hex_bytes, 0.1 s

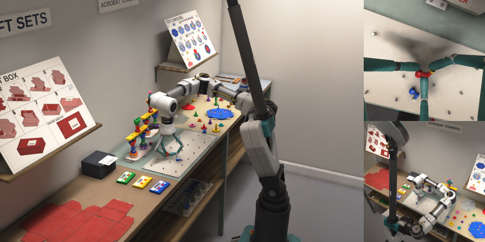R -74 1007 1813, -3 100 2, 60 0 80, 19, tips 0 -15 167, 14 8 167, -15 8 167. Camera 1002, 0 40 91, 100 0 0

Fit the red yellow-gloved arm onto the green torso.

86F7F377481C8C380EFA3800800800800800800800800800
